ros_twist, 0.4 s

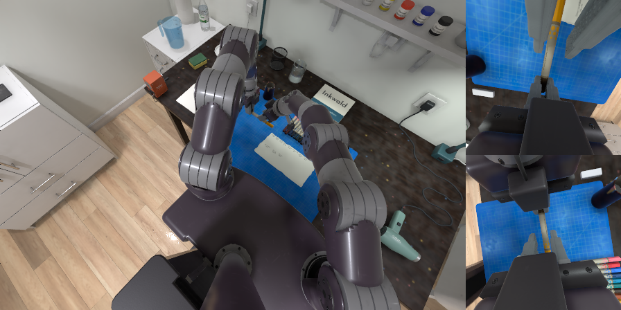R 467 281 127, -1 50 -87, 100 3 1, 29. L 467 358 96, 0 -14 -99, -100 -2 0, 13. Camera -13 42 895, 29 26 -92, 66 -75 0

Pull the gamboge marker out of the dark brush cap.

right_twist: {linear: {x: 0.003, y: -0.001, z: -0.048}, angular: {x: 0.00, y: 0.01, z: -0.02}}
right_gripper: {position: 0.029}
left_twist: {linear: {x: 0.000, y: 0.000, z: 0.000}, angular: {x: 0.00, y: 0.00, z: 0.00}}
left_gripper: {position: 0.000}
